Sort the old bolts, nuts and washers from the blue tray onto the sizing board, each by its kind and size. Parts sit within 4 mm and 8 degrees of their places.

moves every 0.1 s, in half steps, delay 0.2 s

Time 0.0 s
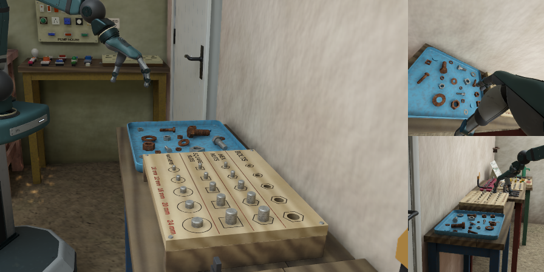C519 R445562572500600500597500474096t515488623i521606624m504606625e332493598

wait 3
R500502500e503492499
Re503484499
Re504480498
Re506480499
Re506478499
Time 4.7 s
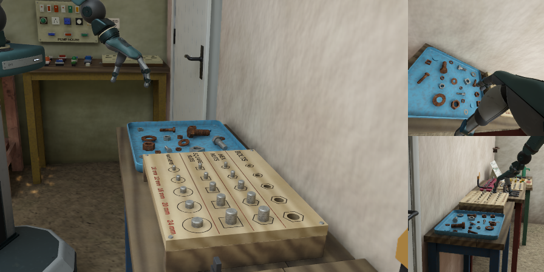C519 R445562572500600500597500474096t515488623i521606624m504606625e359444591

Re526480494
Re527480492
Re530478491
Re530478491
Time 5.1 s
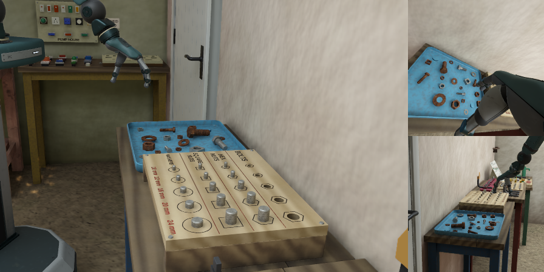C519 R445562572500600500597500474096t515488623i521606624m504606625e364440590

Re530480491
Re530482491
Re530482491
Re530482491
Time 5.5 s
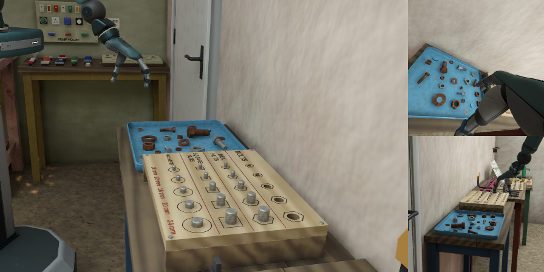C519 R445562572500600500597500474096t515488623i521606624m504606625e371435588

Re530484491
Re530484491
Re530486491
Re527486492
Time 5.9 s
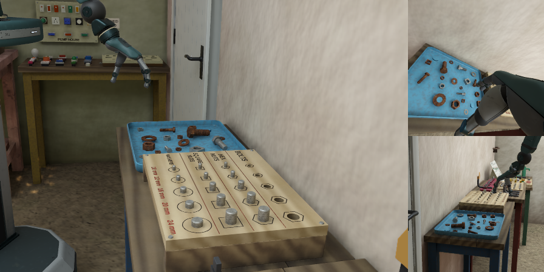C519 R445562572500600500597500474096t515488623i521606624m504606625e377431586

Re526488494
Re524488492
Re524488492
Re524490492
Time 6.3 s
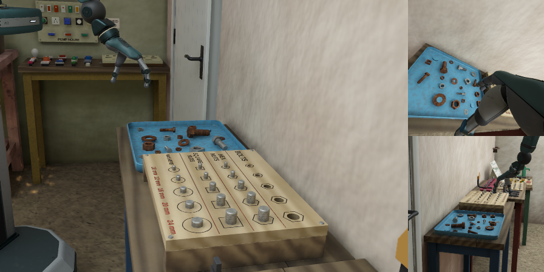C519 R445562572500600500597500474096t515488623i521606624m504606625e383429585

Re523490494
R500498500e518492495
Re513494495
Re511494498
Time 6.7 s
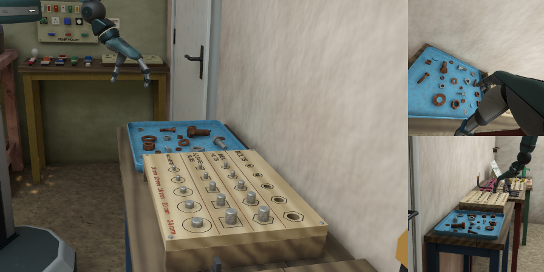C519 R445562572500600500597500474096t515488623i521606624m504606625e388426583

Re509496497
hold
Re504496498
hold
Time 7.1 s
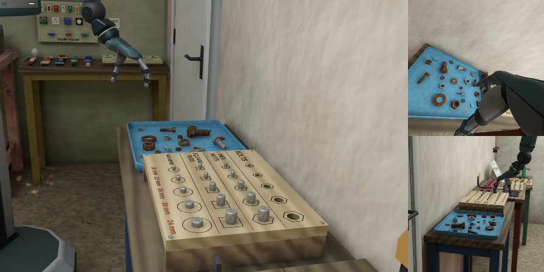C519 R445562572500600500597500474096t515488623i521606624m504606625e391425582

hold
hold
hold
B500500498
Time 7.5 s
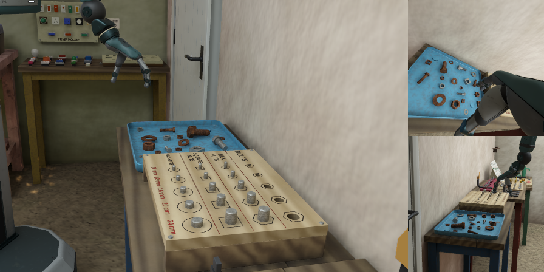C519 R445562572500600500597500474096t515488623i521606624m504606625e392425582

B500500493
B500500484
B500500474
R499498497 B500500465
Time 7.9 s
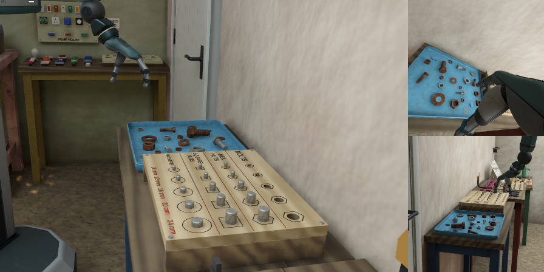C519 R444562570500600500596500473096t515488623i521606624m504606625e392425582

B500500457
B500500449
R498500499 B500500443
B500500436
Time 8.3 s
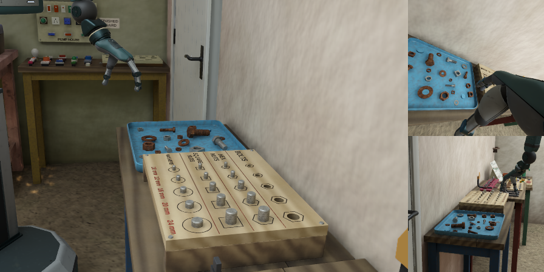C519 R439562555500600500593500462096t515488623i521606624m504606625e389425573

B500500431
B500500426
B500500422
R499500497 B500500419
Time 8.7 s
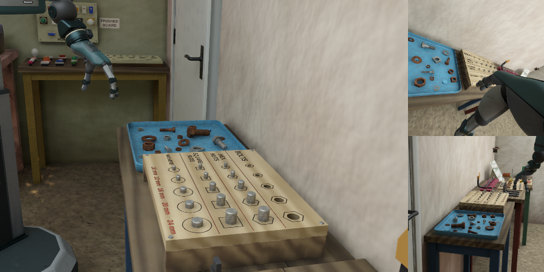C519 R427562530500600500584500445096t515488623i521606624m504606625e381425559

B500500417
B500500416
B500500416
B500500418
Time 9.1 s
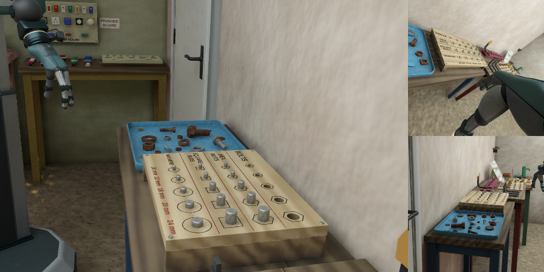C519 R406562503500600500568500427096t515488623i521606624m504606625e368425543

B500500420
B500500423
B500500428
B500500433
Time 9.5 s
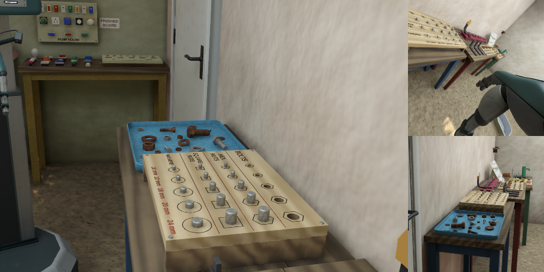C519 R378562483500600500548500412096t515488623i521606624m504606625e351425530

B500500439
B500500445
R502498501 B500500452
B500500460
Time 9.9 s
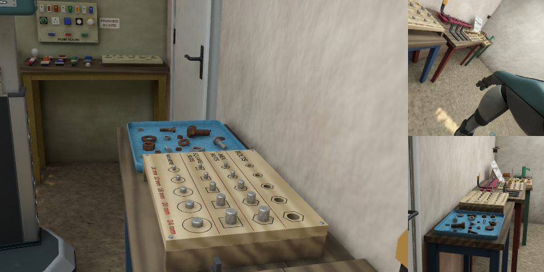C519 R353562471500600500530500405096t515488623i521606624m504606625e335425522

B500500469
B500500478
R500500500 B500500487
R502500501 B501500497
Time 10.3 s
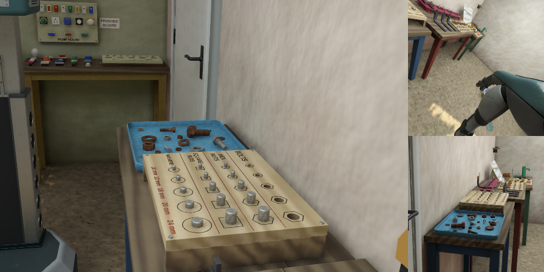C519 R338562467500600500520500402096t515488623i521606624m504606625e325425520

B505500506
B513500516
B522500526
B530501536
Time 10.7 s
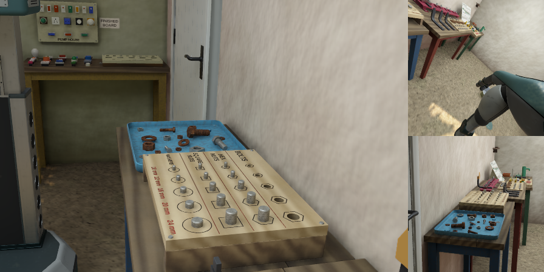C519 R338562466500600500519500402096t515488623i521606624m504606625e324425519

R502502497 B537502545
B544502553
B551503558
R501502498 B556503565
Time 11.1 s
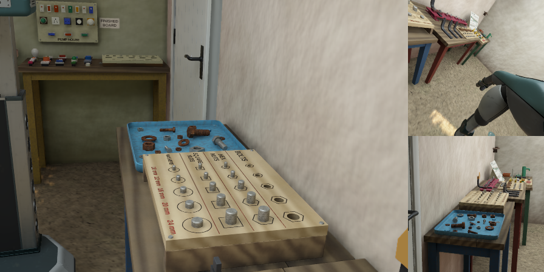C519 R357562457500600500531500405096t515488623i521606624m504606625e335425509

R503502499 B560504571
B564505576
B568505579
B569505579
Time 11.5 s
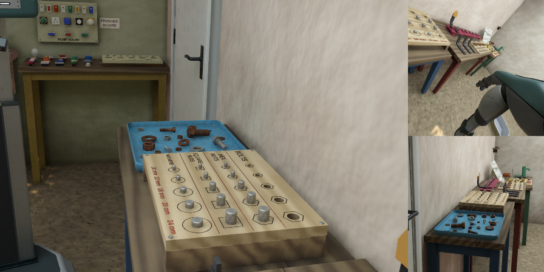C519 R393562447500600500549500413096t515488623i521606624m504606625e359425494

B570505581
B569506582
B568506580
B566505576
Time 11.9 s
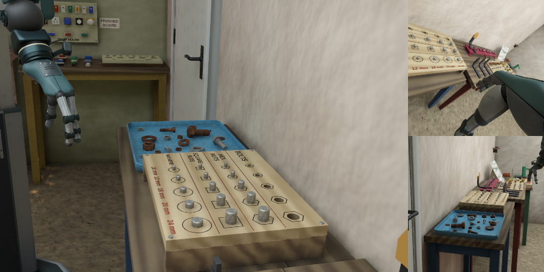C519 R438562444500600500569500427096t515488623i521606624m504606625e394425481

B563505571
B559504568
B554504563
B548503556
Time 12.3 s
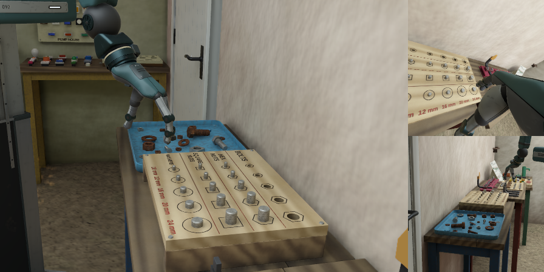C519 R479562451500600500584500445096t515488623i521606624m504606625e428425478

B541503548
R497498501 B534502538
B527502529
R498498499 B519501520
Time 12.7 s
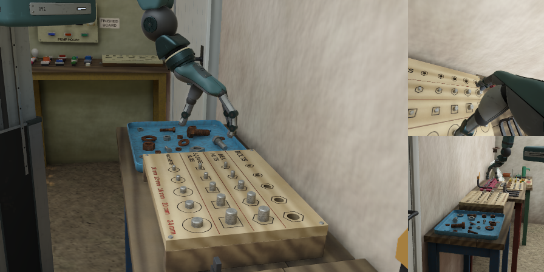C519 R508562462500600500591500459096t515488623i521606624m504606625e454425480

B510501511
hold
R496498499
hold
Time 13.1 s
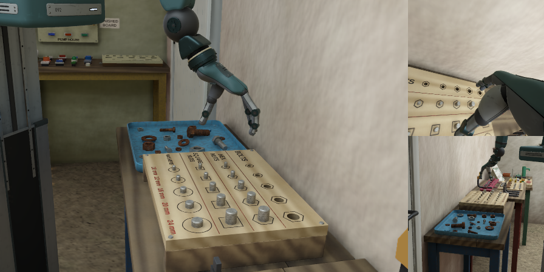C519 R517562466500600500593500464096t515488623i521606624m504606625e465425482

hold
hold
hold
hold
